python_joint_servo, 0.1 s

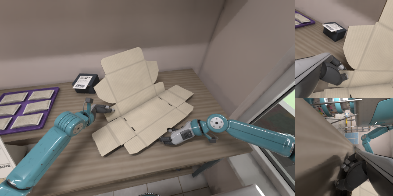R joints 20 59 -47 115 97 -35 -114, 387 -156 15, 59 34 -73, -44 90 7, 39, tips 15 21 124, 21 75 125, 4 75 125. L joints 29 27 -37 103 25 -54 104, 548 84 57, 24 -82 -52, -78 -48 40, 0, tips 13 -46 122, 20 -56 125, 3 -58 124. Torso joints 302. Base. Head -11 48. Camera 147 -15 556, 66 -13 -74, -20 -98 0
right.servo_j([0.356, 1.031, -0.816, 1.999, 1.689, -0.608, -1.983])
right.gripper.move(0.039)
right.move_thumb(0.015, 0.021, 0.124)
right.move_index(0.021, 0.075, 0.125)
right.move_middle(0.004, 0.075, 0.125)
left.servo_j([0.503, 0.477, -0.653, 1.792, 0.434, -0.939, 1.809])
left.gripper.move(0.000)
left.move_thumb(0.013, -0.046, 0.122)
left.move_index(0.020, -0.056, 0.125)
left.move_middle(0.003, -0.058, 0.124)
torso.move(0.302)
base.move(0.000, 0.000, 0.000)
head.move(-0.199, 0.834)

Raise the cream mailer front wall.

right.servo_j([0.358, 1.019, -0.811, 1.979, 1.712, -0.619, -2.011])
right.gripper.move(0.042)
right.move_thumb(0.017, 0.019, 0.125)
right.move_index(0.021, 0.074, 0.125)
left.servo_j([0.504, 0.477, -0.654, 1.791, 0.435, -0.939, 1.807])
left.move_thumb(0.021, -0.076, 0.105)
left.move_index(0.020, -0.032, 0.113)
left.move_middle(0.005, -0.044, 0.117)
head.move(-0.198, 0.834)
